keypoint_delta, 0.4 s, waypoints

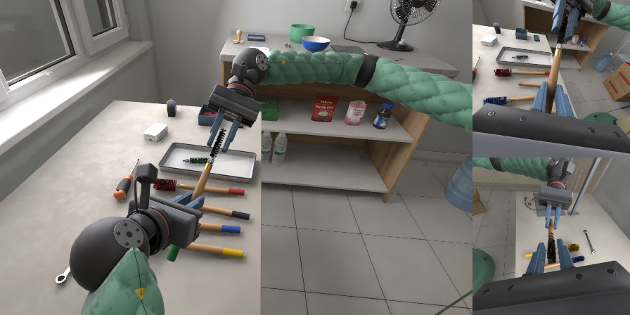R -24 310 471, -32 55 -77, -93 -32 16, 23. L -68 377 365, 34 41 84, 93 0 -38, 17. Camera 577, 3 59 81, 100 -4 0

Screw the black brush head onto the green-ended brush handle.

R499501500479520523524478474 L500500500485500506515500493
